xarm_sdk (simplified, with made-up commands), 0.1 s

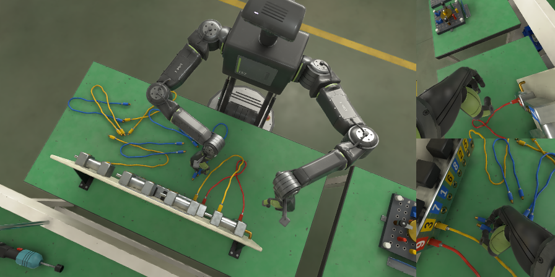R 540 -47 901, 48 41 -77, -5 -87 -50, 0, tips 19 39 105, 19 61 107, 6 45 63, -10 43 56, -22 42 51. L 572 249 1085, 31 -38 -87, 12 -89 43, 15, tips 17 -26 107, 17 -68 108, 7 -44 74, -10 -40 66, -21 -39 59. Base. Camera 653 32 2110, -22 -9 -97, -39 92 0
right.set_servo_cartesian([539.8, -46.7, 901.2, -147.4, -23.2, -17.5])
right.set_gripper_position(0)
right.move_thumb(18.9, 39.1, 105.0)
right.move_index(18.8, 60.9, 106.9)
right.move_middle(6.4, 44.8, 62.7)
right.move_ring(-10.0, 42.9, 55.6)
right.move_little(-21.8, 41.9, 50.6)
left.set_servo_cartesian([572.1, 248.7, 1085.4, 153.5, -13.5, 14.0])
left.set_gripper_position(132)
left.move_thumb(17.3, -26.0, 106.6)
left.move_index(17.1, -67.9, 107.6)
left.move_middle(6.5, -43.7, 74.0)
left.move_ring(-10.0, -40.1, 66.2)
left.move_little(-21.1, -39.1, 59.3)
base.move(0.0, 0.0, 0.0)

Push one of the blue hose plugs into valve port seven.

right.set_servo_cartesian([563.8, -55.2, 902.1, -135.9, -18.9, -18.0])
right.move_thumb(21.0, 60.0, 90.7)
right.move_index(22.5, 40.8, 93.4)
right.move_middle(6.4, 44.9, 62.7)
right.move_ring(-10.3, 42.4, 55.8)
right.move_little(-21.3, 41.5, 50.9)
left.set_servo_cartesian([572.3, 248.5, 1085.1, 153.5, -13.5, 14.0])
left.set_gripper_position(135)
left.move_thumb(17.4, -25.9, 106.6)
left.move_index(17.1, -67.8, 107.6)
left.move_middle(6.5, -43.9, 73.4)
left.move_little(-20.8, -39.1, 59.5)
base.move(0.0, 0.1, 0.0)
